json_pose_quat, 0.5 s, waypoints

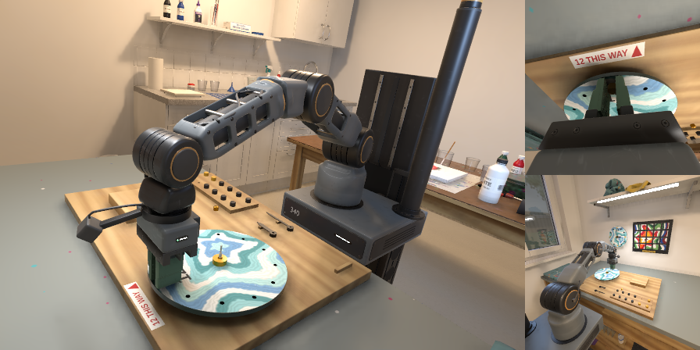R 660 117 62, 0 0 -100, -1 -100 0, 14. Base. Camera 858 517 393, -64 -69 -33, -75 65 12
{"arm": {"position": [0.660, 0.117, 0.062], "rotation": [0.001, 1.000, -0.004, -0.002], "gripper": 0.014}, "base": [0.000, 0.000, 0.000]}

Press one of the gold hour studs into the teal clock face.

{"arm": {"position": [0.661, 0.117, 0.059], "gripper": 0.026}}
